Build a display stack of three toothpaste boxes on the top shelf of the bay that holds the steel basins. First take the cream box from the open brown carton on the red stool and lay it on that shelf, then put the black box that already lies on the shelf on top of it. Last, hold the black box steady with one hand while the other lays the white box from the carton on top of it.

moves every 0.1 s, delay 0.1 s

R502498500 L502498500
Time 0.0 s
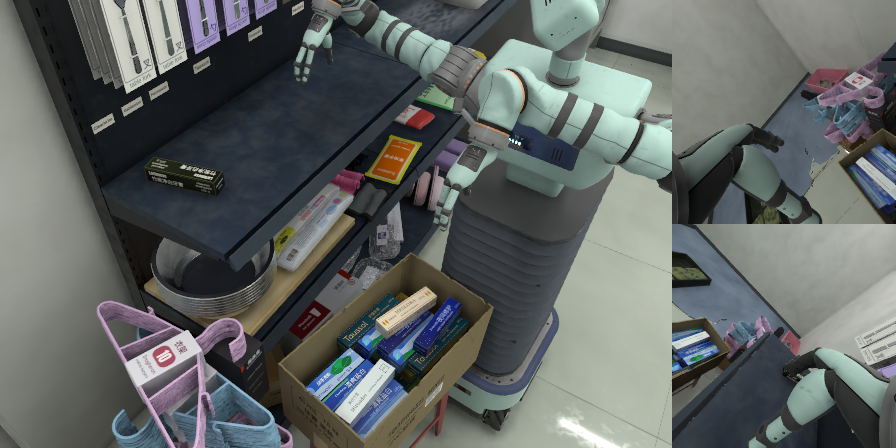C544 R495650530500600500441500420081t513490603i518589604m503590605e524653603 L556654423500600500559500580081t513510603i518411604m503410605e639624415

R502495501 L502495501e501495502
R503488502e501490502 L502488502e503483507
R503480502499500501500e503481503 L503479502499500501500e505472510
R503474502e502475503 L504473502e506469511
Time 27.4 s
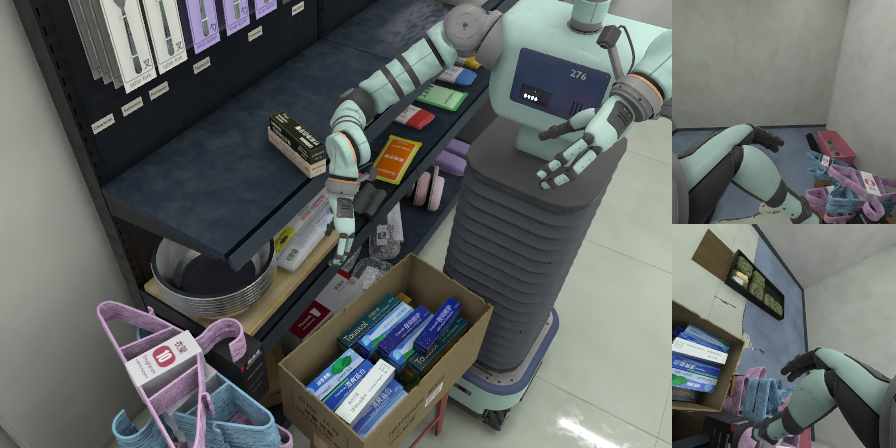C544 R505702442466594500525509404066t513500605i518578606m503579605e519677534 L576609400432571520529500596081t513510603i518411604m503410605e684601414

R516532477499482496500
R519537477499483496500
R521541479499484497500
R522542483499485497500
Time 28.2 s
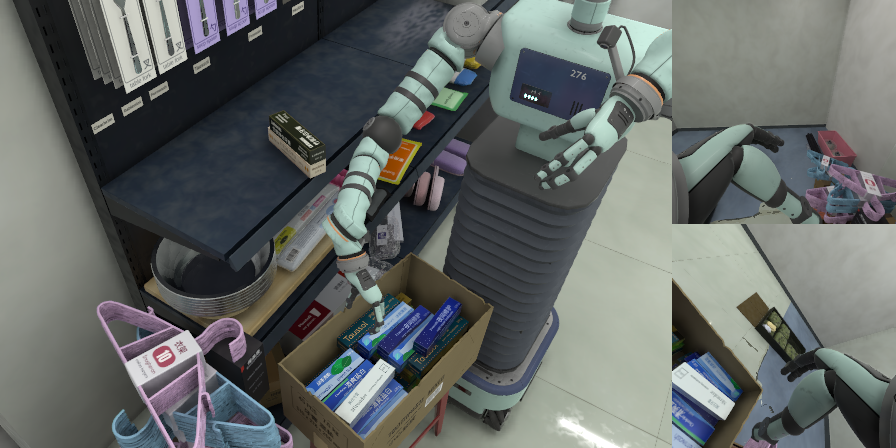C544 R521736424482597486569502428066t513500605i518578606m503579605e534682514 L576609400432571520529500596081t513510603i518411604m503410605e684601414

R513525500500492498500
R510517500500495499500
R505508501500497500500
hold
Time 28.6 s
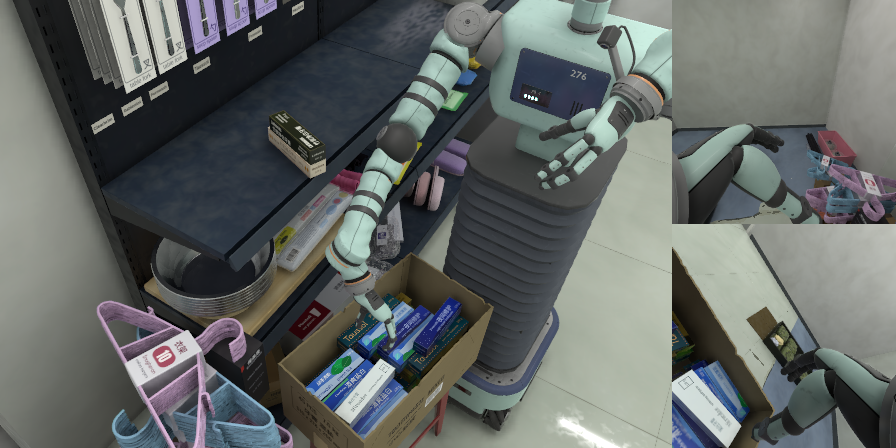C544 R527749423487598483578500437066t513500605i518578606m503579605e541681505 L576609400432571520529500596081t513510603i518411604m503410605e684601414

R501498502
hold
hold
hold
R500497503
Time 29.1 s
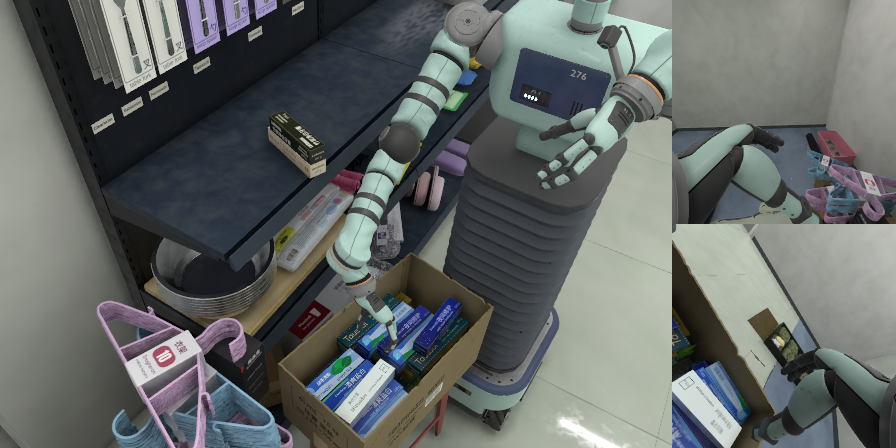C544 R528749423486598483578500438066t513500605i518578606m503579605e542680504 L576609400432571520529500596081t513510603i518411604m503410605e684601414

R500497504
hold
hold
hold
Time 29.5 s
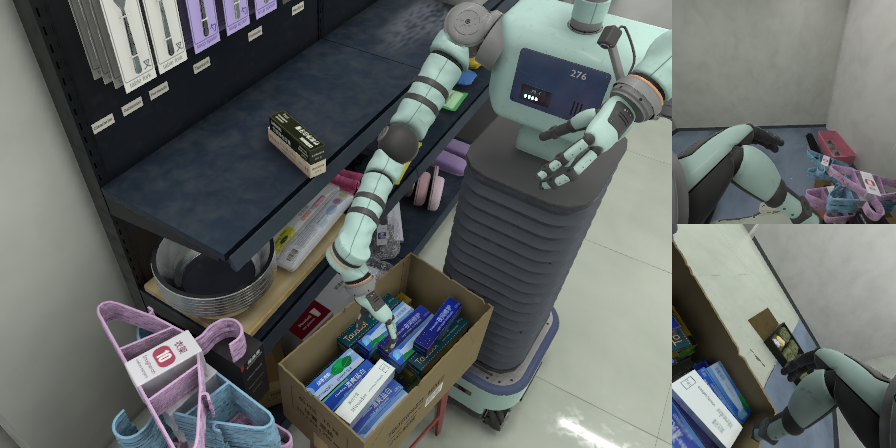C544 R527749423486598483578500438066t513500605i518578606m503579605e541681505 L576609400432571520529500596081t513510603i518411604m503410605e684601414

R501499501 L500500501
R501504502e502507498 L500505501e497509497
R501511502e501519501 L500512500e496518495
R500518501e499528502 L499518500e495525493
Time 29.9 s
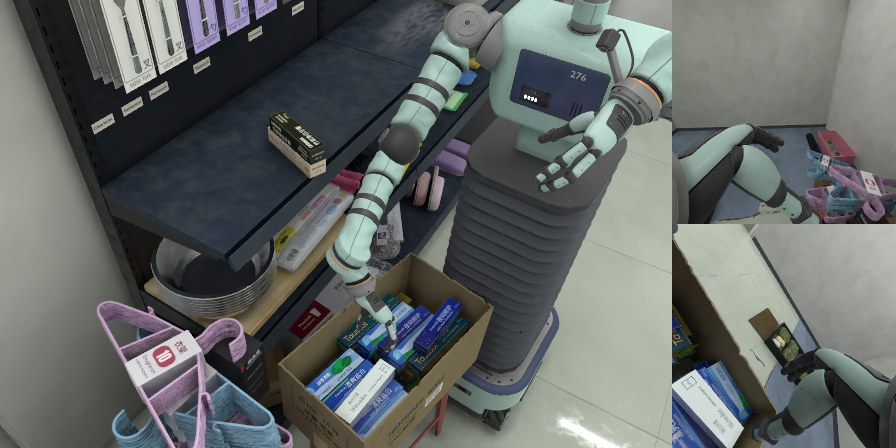C544 R528751424486598483579500438066t513500605i518578606m503579605e542682505 L576611400432571520529500596081t513510603i518411604m503410605e684602413

R500523501e498530501 L499522500e496528493
R500527501e499528499 L499527500501500500500e497530492
R500522501500500500500e498527500 L500523501e497527493
R501518502e496529503 L501519502e497524494
